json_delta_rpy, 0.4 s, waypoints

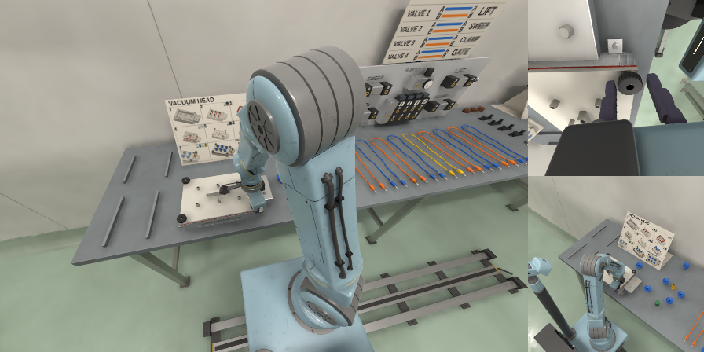R 380 133 79, 0 1 -100, -98 -19 0, 39. Base. Camera 17 168 624, 65 -14 -75, -21 -98 0

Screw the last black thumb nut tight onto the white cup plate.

{"arm": {"position": {"x": -10.0, "y": 12.0, "z": -0.1}, "rotation": {"roll": -0.4, "pitch": 0.1, "yaw": 49.4}}, "base": {"forward": 0.0, "left": 0.2, "turn_left": 0.0}}
